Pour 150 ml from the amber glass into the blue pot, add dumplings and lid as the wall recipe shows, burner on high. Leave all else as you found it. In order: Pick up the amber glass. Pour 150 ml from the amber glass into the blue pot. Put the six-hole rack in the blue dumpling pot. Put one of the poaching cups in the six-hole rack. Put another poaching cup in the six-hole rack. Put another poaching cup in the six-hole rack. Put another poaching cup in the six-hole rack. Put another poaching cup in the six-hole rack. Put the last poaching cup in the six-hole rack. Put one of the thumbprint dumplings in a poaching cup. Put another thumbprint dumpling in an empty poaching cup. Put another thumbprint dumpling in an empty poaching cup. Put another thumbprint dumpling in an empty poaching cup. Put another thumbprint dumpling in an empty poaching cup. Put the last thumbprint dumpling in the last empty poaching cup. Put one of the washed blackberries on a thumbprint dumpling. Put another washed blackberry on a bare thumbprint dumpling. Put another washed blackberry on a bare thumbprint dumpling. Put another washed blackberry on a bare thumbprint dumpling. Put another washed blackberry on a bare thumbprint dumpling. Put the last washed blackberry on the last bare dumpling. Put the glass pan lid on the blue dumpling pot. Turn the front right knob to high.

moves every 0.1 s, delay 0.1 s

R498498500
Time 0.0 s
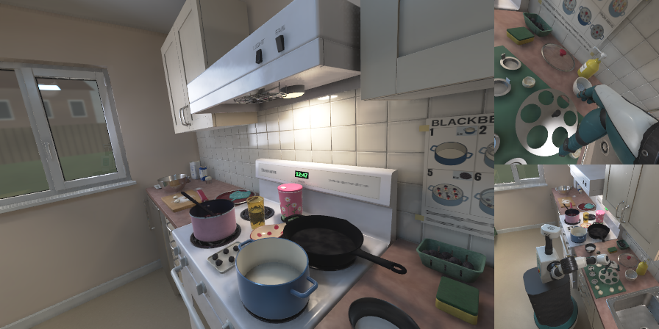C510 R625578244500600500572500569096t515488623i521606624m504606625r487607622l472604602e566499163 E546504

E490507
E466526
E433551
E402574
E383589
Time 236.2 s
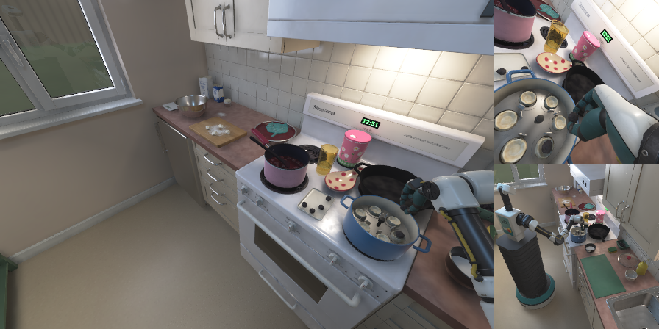C538 R629624351500600501521499598010t515528625i516563626m506544569r490541561l479540556e607603253 E502538

hold
hold
hold
hold
R499499499
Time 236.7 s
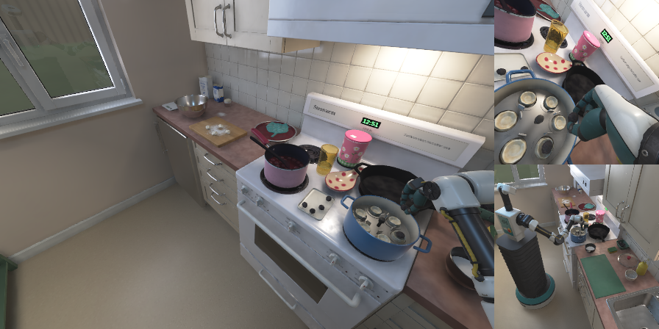C538 R630624351500600501521499598010t515528625i516563626m506544569r490541561l479540556e607602253 E502538

hold
hold
hold
R499511501499499500500
R499523502
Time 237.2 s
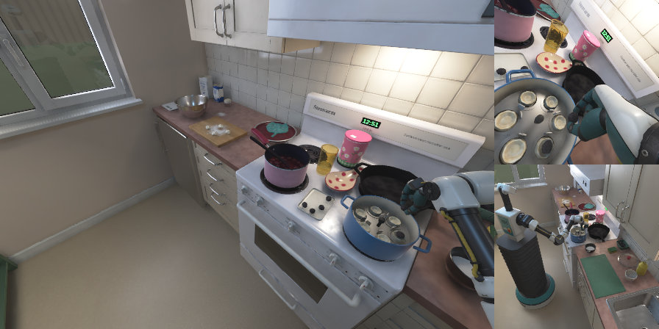C538 R630625351500600501521499598010t515528625i516563626m506544569r490541561l479540556e607603253 E502538

R499527501
R499525500
R499520499
R498516499t500504499i500496499r500500499
R499508499t500501500i500499500
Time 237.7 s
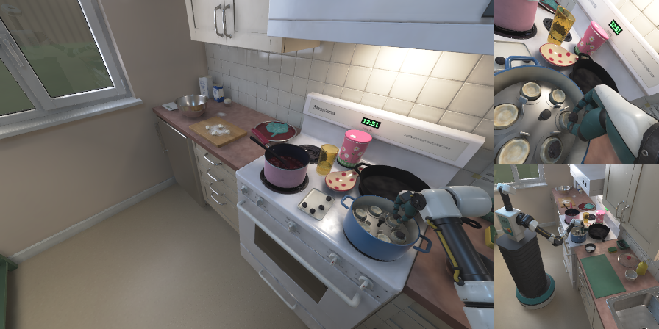C538 R630638352500600500520500598010t515528625i516563626m506544569r490541561l479540556e603608253 E502538

Rt500499500i500501500r500500501
R499498500t500497500i500503500r500500501
Rt500496500i500504500
hold
Rt500499500m500500502r500500501l500500501
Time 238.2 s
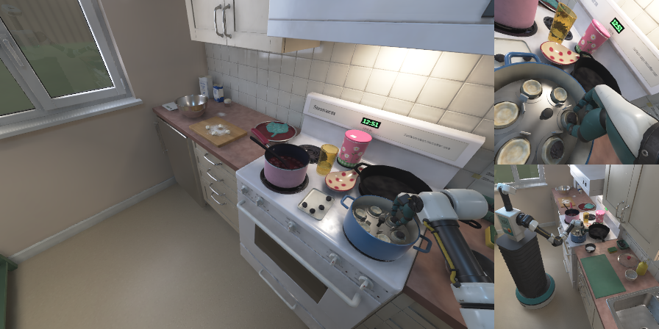C538 R630640352500600500520500598016t515525625i516567626m506544569r490541562l479540556e602609253 E502538

Rt500501500m500499503r500500502l500499502
Rm500499503l500499503
Rm500500502r500500502
Rm500500502r500500502
Rr500500502l501500501
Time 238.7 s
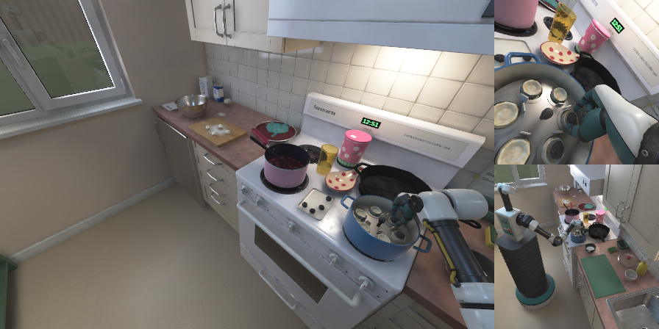C538 R630640352500600500520500598016t515525625i516568626m506543572r490540564l478539559e602609253 E502538

Rm500501502
hold
R499491499
R499478499
R493466502499497499500
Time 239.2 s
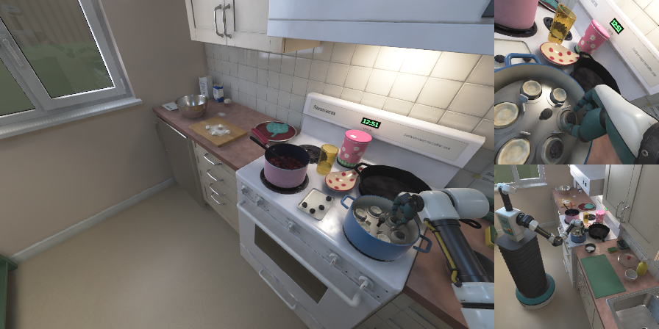C538 R630638352500600500520500598016t515525625i516568626m506544574r490540566l479539559e603608253 E502538

R484460507498494499500
R471466514497489500500t500498500i500503500
R458482520496483500500
R449495525495479499500
R446499526495478499500
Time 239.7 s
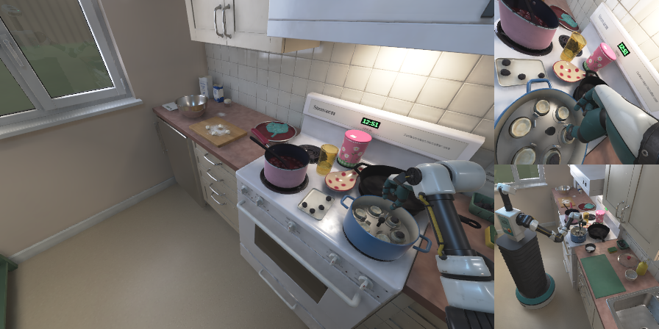C538 R617624358501600496501504600019t515523625i516571626m506544574r490540566l479539559e599607264 E502538

R447499526495478499500
R447498525495478499500
R447498525495478499500
R448498524495479499500
R453498521496481499500
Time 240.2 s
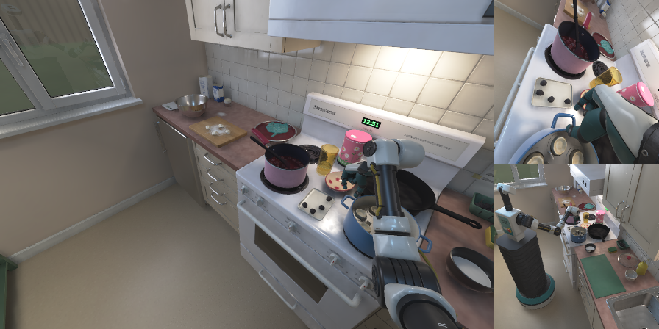C538 R590625371506599487463514592019t515523625i516571626m506544574r490540566l479539559e576606286 E502538

R461498517497485499500
R475498511498490499500
R489498504
hold
hold
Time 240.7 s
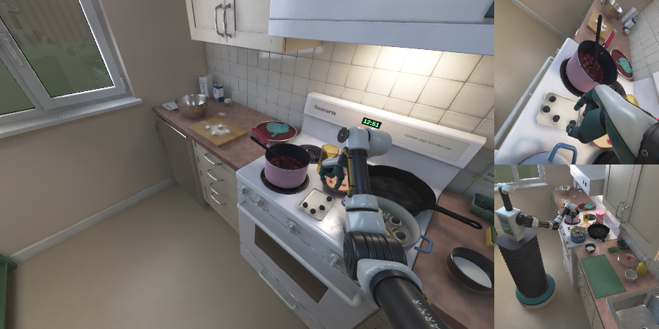C538 R577625378510598485446519582019t515523625i516571626m506544574r490541566l479539559e564599297 E502538

R499498499
hold
hold
R498498499
R498498499
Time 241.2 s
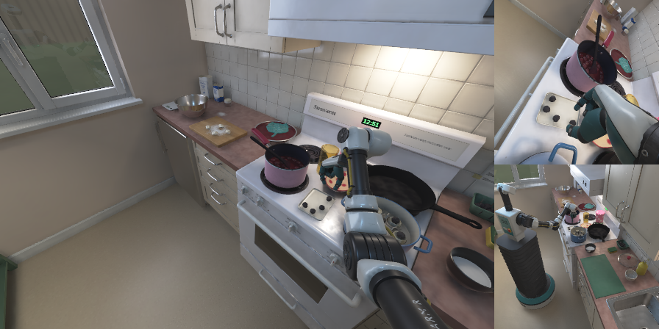C538 R577625378510598485446518582019t515523625i516571626m506544574r490541566l479539559e564599297 E502538

R498498499
hold
hold
R499511499
R499526499
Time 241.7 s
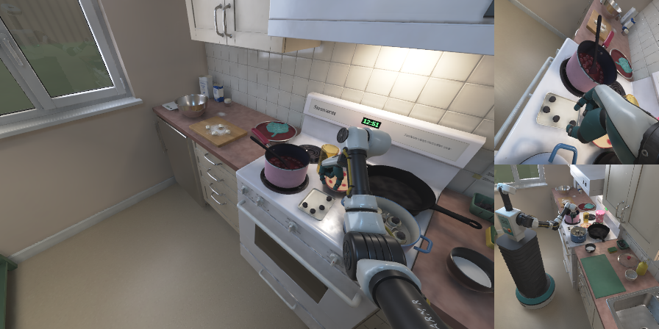C538 R576625378510598485446518582019t515523625i516571626m506544574r490540566l479539559e563599297 E502538

R499542498501500501500
R499549498
R500547498
R499540499
R499530499
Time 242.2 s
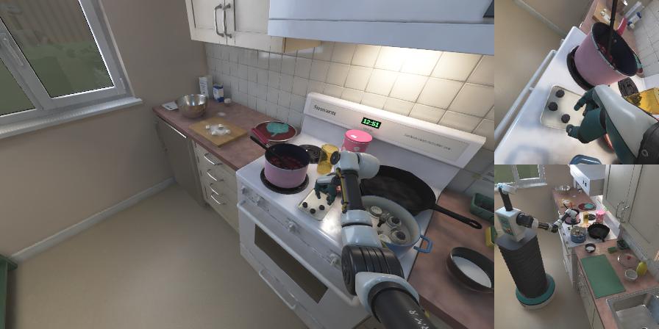C538 R577647378509599485446517582019t515523625i516571626m506544574r490541566l479539559e563605292 E502538

R498521499
R498511499
hold
hold
Rt500507500i499494500
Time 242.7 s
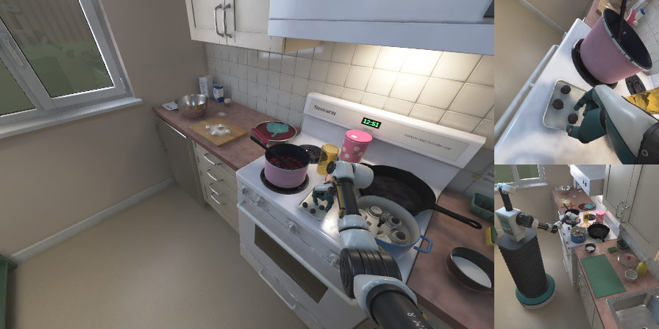C538 R576656378509599486446517582019t515523625i516571626m506544574r490541566l479539559e562607292 E502538

hold
Rt500507500i500493500
Rt500505500i501494500
Rt500505498i501494498m500500499r500500499
Rm500500497r500500497l500500498
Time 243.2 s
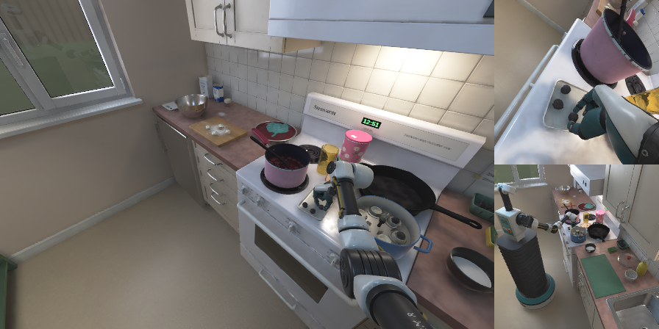C538 R576656378509599486446517582009t515530625i515564626m506544574r490541566l479539559e562607292 E502538

Rt501507498i501493498
Rm500500497r500500497l500500497
Rm500500497
Rt500506499m500500497r500501498l500501498
hold
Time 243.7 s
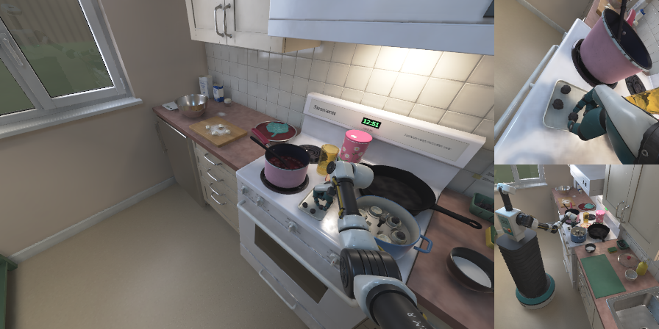C538 R576656378509599486446517582008t515530624i516563626m507544570r490540562l479539556e562607292 E502538

hold
hold
hold
R500498498
hold
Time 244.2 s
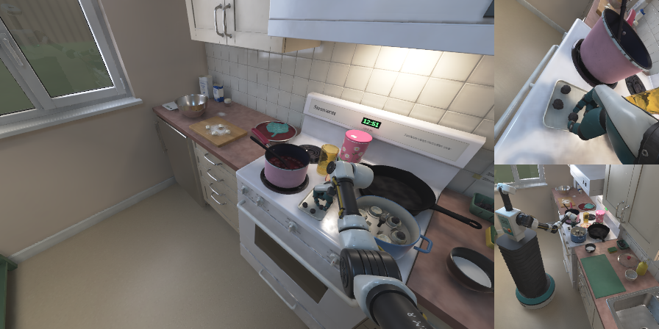C538 R576656378509599486446517582009t515530625i516563626m507544569r490541561l479540555e562607292 E502538

hold
hold
R499484499
R499469499
R499454499
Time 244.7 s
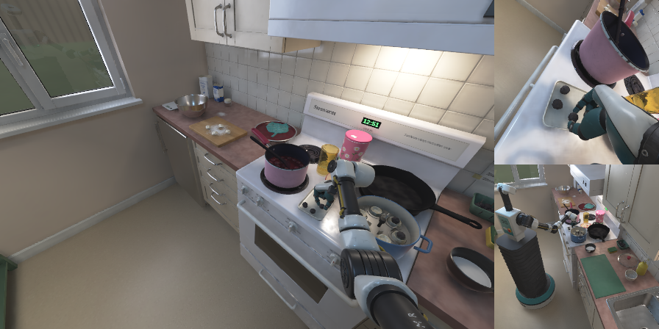C538 R577652378509599486446517582009t515530625i516563626m507544569r490541561l479540555e562607291 E502538

R500446498
R503443495500498500500
R507446489500497501500
R517463475501493502500
R528480462502490503500
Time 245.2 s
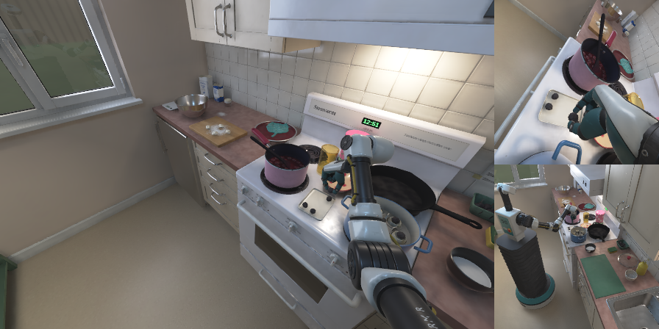C538 R579627375509599487443516581009t515530625i516563626m507544569r490541561l479540555e566603293 E502538

R535493453503488504500
R536497452503487504500t501507499i500494499
R535499452503487504500
R534499453503487504500
R534499453503487504500
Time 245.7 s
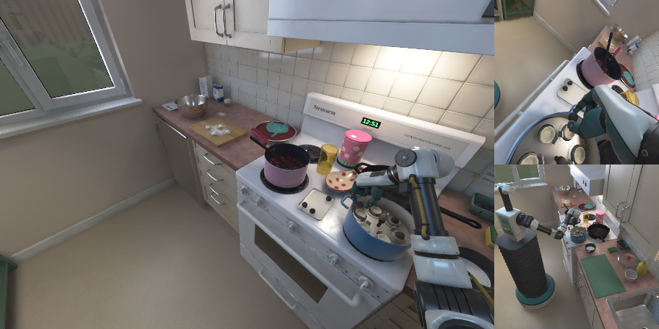C538 R594624355506600494428509569008t515531625i515564626m507544568r490541561l479540555e591606274 E502538

R533499454503487504500
R527498462502490504500
R520498472502493504500
R511498484501496502500
Rt501505498
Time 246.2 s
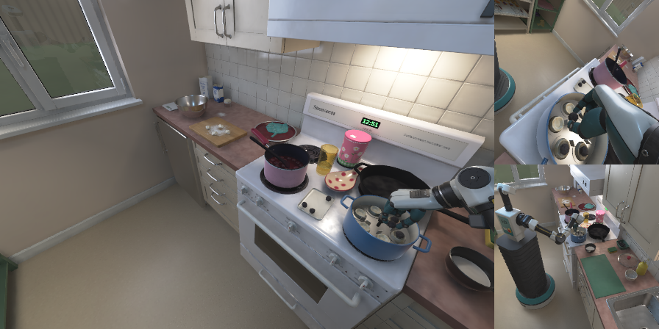C538 R610624334501600500415501553008t516531625i515564626m507544568r490541561l479540555e614593250 E502538

hold
hold
hold
Rt500506499
hold
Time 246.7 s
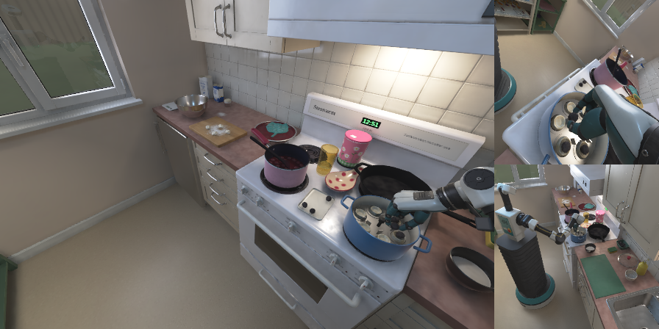C538 R611624334501600500415501552008t516530624i515563626m507544568r490541561l479540555e616591248 E502538

R499499499
R499499499i501493498
hold
hold
R498511499
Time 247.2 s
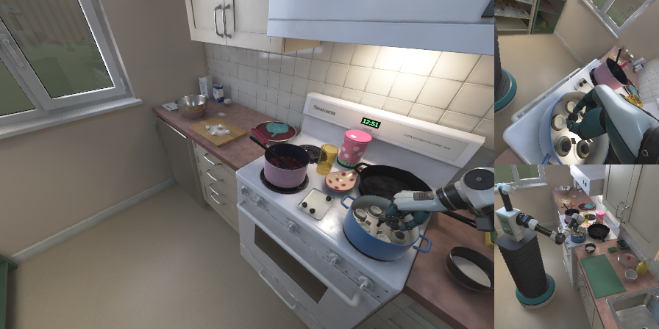C538 R611624334501600500415500553008t516530625i515563626m507544568r490541561l479540555e616591248 E502538

R497524499500500501500
R497529499
R498525499
R498520500
R498516500t500505499i501495499
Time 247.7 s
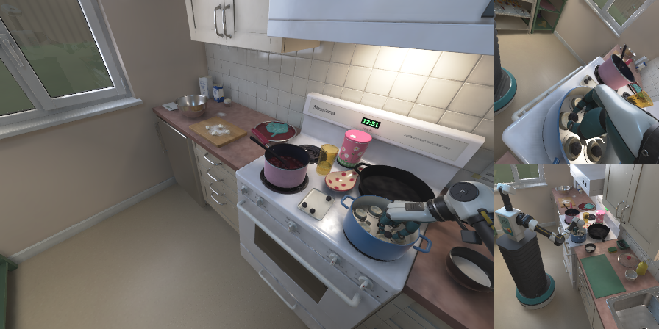C538 R610635333499600500415500552008t516530625i515563626m507544568r490541561l479540555e613596247 E502538

R499509499t500502500i500498500
R499502499t500499500i500501500
Rt500497500i499503500
Rt500495500i500505500
Rt500495499i500505499m500500502r500500502l500500502
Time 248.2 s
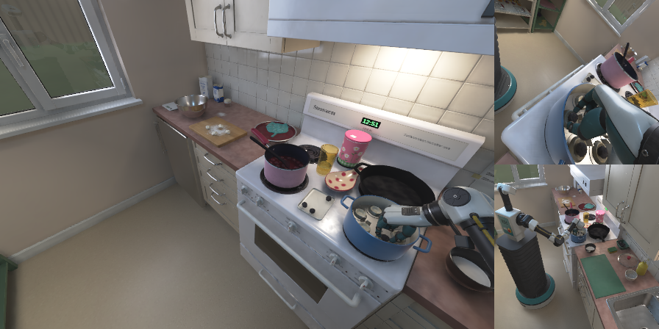C538 R610640333500600500415500553012t516528625i515565626m507544568r490541561l479540555e612599247 E502538

Rt499498499i500503499
Ri500501499m500500502
Rm500500502r500500502l500500502
Ri500499500m500500502
Rm500500502r500500502
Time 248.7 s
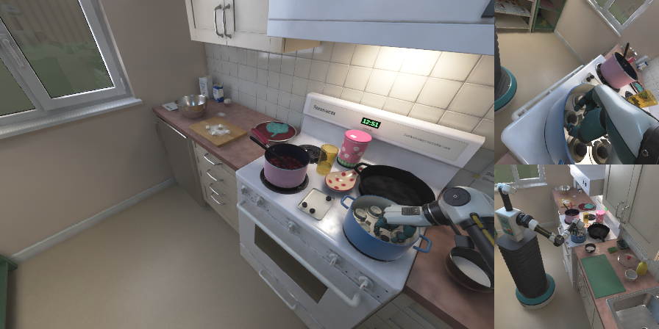C538 R610639333500600500415500553017t515525624i515569625m507544571r490541564l478540558e612599247 E502538

Rm499500502l500499501
Rr500499501
Rm500500502
Rm500500501l501500500
hold
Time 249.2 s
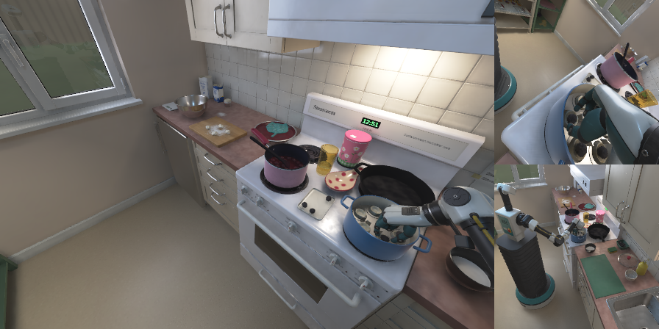C538 R610639333500600500415500553016t515525624i515568625m506543574r490540566l478539559e612599247 E502538

hold
R498498500
hold
hold
hold
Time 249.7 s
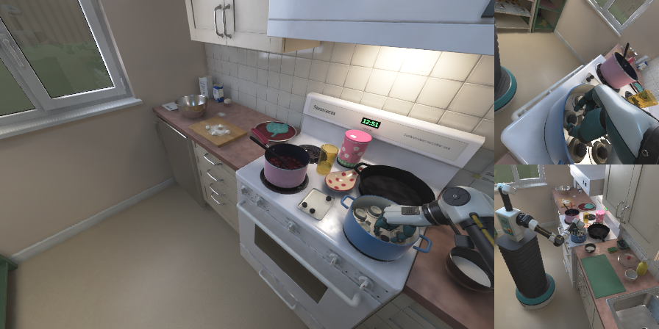C538 R610639334500600500415500553016t515525624i515568625m506543574r490540566l479539559e612599247 E502538

R499485499
R498470501500501500500
R492462506499507499500
R484464513498514499500t500498500i500502500
R477476519498521499500
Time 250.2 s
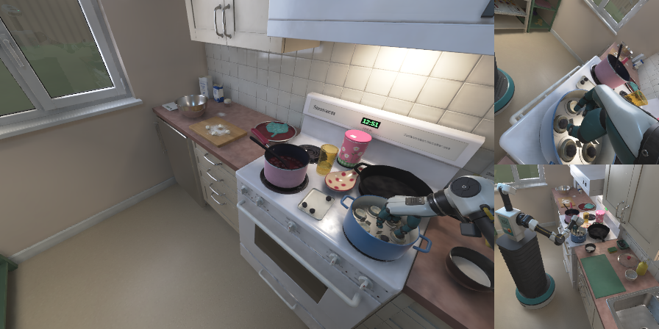C538 R608628335500600499418501558016t515525624i515568625m506543574r490540566l479539559e614595248 E502538

R473490523497526500500
R472498524497527500500
R472499525497528499500
R473499524497528499500
R473499523497529499500
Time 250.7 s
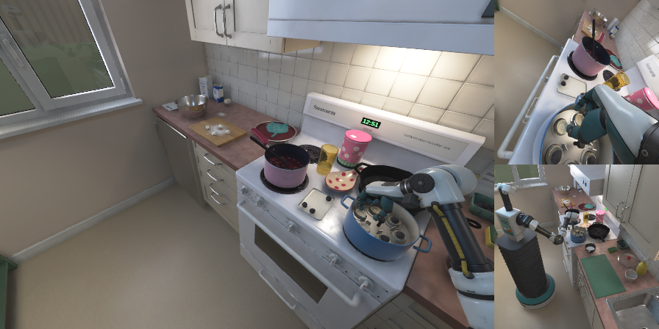C538 R595624347499600494453505588019t515523624i515570625m506544574r490540566l479539559e603606257 E502538

R474499522497528498500
R474498522497528498500
R474499522497528499500
R474499522496528499500
R474499522496528498500
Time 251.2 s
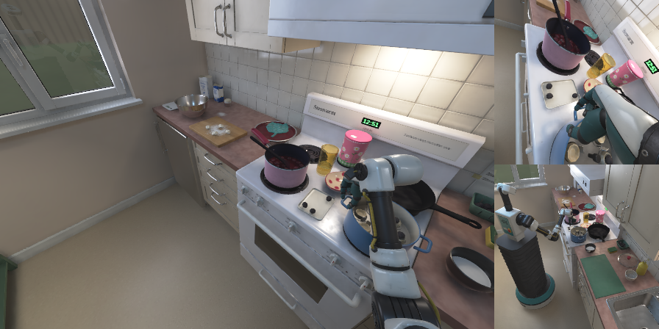C538 R582624359495599490502511599019t515523624i515570625m506544574r490540566l479539559e575618274 E502538

R474499522496528498500
R473500522496528498500
R474499522497526498500
R476499519498522498500
R482499514498517498500
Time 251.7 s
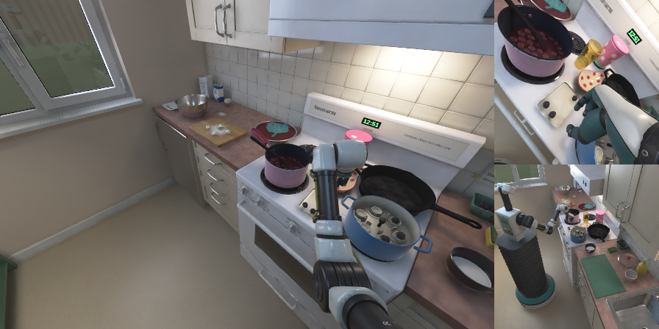C538 R570624371491599487549516586019t515523624i515570625m506544574r490540566l479539559e548613288 E502538

R489499507
R496498502500503500500
hold
hold
hold
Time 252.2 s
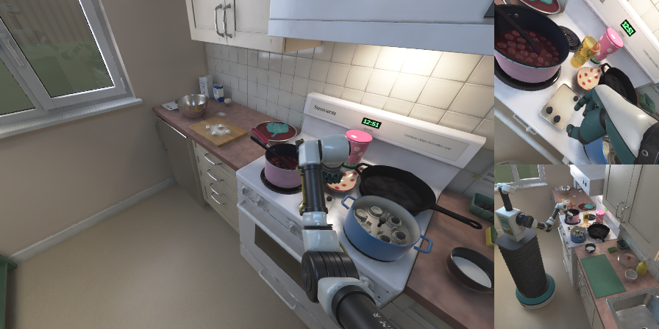C538 R566624374490599486559517579019t515523624i515570625m506544574r490540566l479539559e542609292 E502538

R498513499
R499528498
R499543496499500500500
R500548497
R500548497
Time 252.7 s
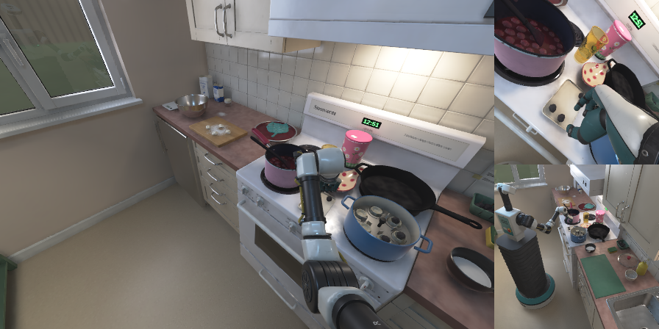C538 R566638373490598486559518579019t515523624i515570625m506544574r490540566l479539559e542613288 E502538

R499540498
R499531499
R499523499
R499511499
R499502499
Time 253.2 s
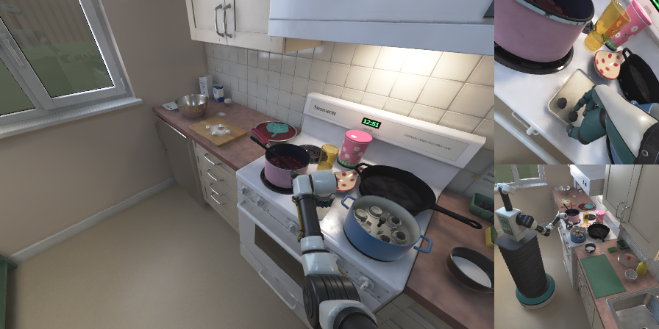C538 R566656373490598485559518579019t515523624i515570625m506544574r490540566l479539559e542618283 E502538

hold
Rt500506500i500495500
Rt500502500i500499500
Rt500504499i500496499m500500498r500500499l500500499
Rt500504499i500496499m500500497r500500497l500500498
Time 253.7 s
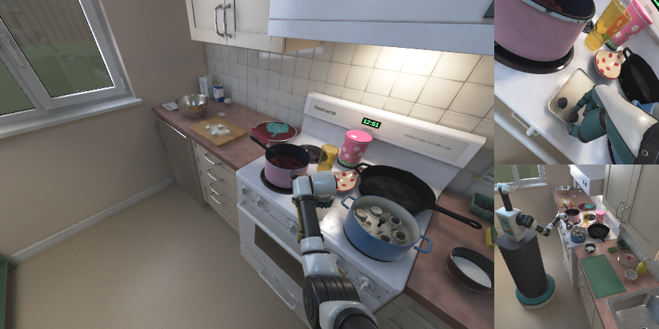C538 R566656373490598486559518579015t515526624i516568625m506544574r490540566l479539559e542618283 E502538

Rm500500497l500500497
Rt500502500m500500497r500500497
Rm500500497r499501498l500501498
hold
Rt500502500
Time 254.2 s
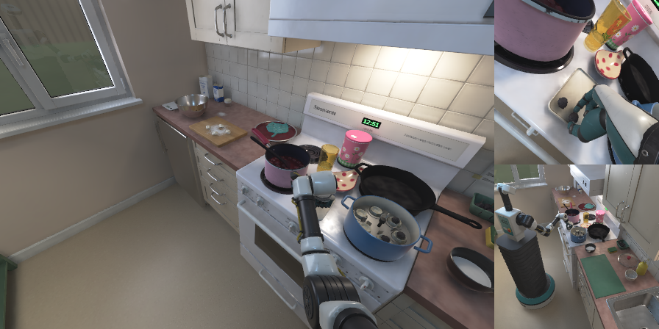C538 R566656373490598486559518579011t515529624i516565625m506544569r490541561l479540556e542618283 E502538

Rr500500499
hold
Ri500498500
R499491499t500502500
R499478499
